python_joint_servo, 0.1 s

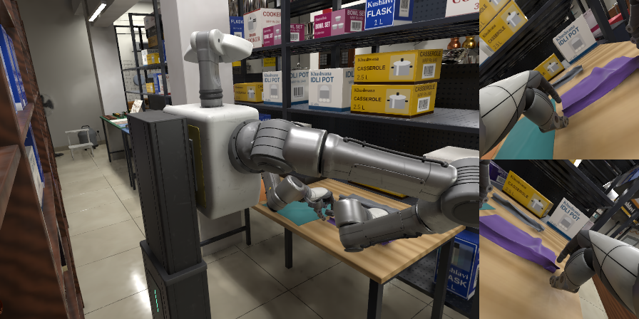R joints 56 68 -113 131 -26 -77 123, 507 -242 44, 39 0 -92, 92 0 39, 20, tips 14 25 134, 17 76 135, 7 47 80, -11 43 71. L joints 63 24 -106 120 -3 -105 120, 508 -29 44, 39 0 -92, -92 0 -39, 20, tips 14 -26 134, 17 -76 135, 7 -47 80, -11 -44 71. Torso joints 728. Base. Camera -339 -766 597, 51 82 -28, 84 -54 -6
right.servo_j([0.973, 1.184, -1.975, 2.289, -0.449, -1.339, 2.152])
right.gripper.move(0.020)
right.move_thumb(0.014, 0.025, 0.134)
right.move_index(0.017, 0.076, 0.135)
right.move_middle(0.007, 0.047, 0.080)
right.move_ring(-0.011, 0.043, 0.071)
left.servo_j([1.097, 0.417, -1.848, 2.096, -0.045, -1.830, 2.095])
left.gripper.move(0.020)
left.move_thumb(0.014, -0.026, 0.134)
left.move_index(0.017, -0.076, 0.135)
left.move_middle(0.007, -0.047, 0.080)
left.move_ring(-0.011, -0.044, 0.071)
torso.move(0.728)
base.move(0.000, 0.000, 0.000)

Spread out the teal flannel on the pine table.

right.servo_j([1.042, 1.234, -1.971, 2.374, -0.291, -1.293, 2.094])
right.move_index(0.016, 0.076, 0.136)
right.move_ring(-0.011, 0.044, 0.071)
left.servo_j([1.120, 0.436, -1.774, 2.168, 0.094, -1.834, 2.063])
left.gripper.move(0.019)
left.move_thumb(0.015, -0.026, 0.134)
left.move_index(0.016, -0.075, 0.135)
torso.move(0.729)
